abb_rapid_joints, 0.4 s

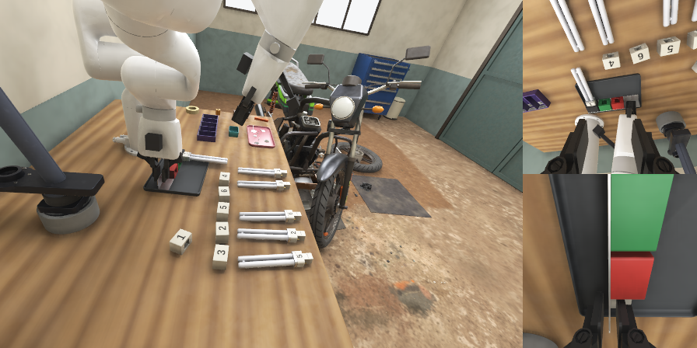R joints 37 33 44 115 -29 54 13, 158 138 43, -2 -17 -99, 100 -8 0, 13. L joints 76 -10 -45 122 -2 85 17, 363 152 236, -32 9 -94, -27 -96 0, 46. Camera 317 -411 442, 17 81 -56, 98 -10 16
T_ROB_R: MoveAbsJ [37.4,32.6,44.4,115.3,-28.9,54.2,13.2], vmax, fine, tool0;
T_ROB_R: g_MoveTo 13.0;
T_ROB_L: MoveAbsJ [75.7,-10.1,-45.2,121.5,-1.8,84.5,16.9], vmax, fine, tool0;
T_ROB_L: g_MoveTo 46.0;

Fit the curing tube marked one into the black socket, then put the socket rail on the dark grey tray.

T_ROB_R: MoveAbsJ [35.3,28.5,47.3,110.4,-24.1,61.9,8.8], vmax, fine, tool0;
T_ROB_R: g_MoveTo 36.0;
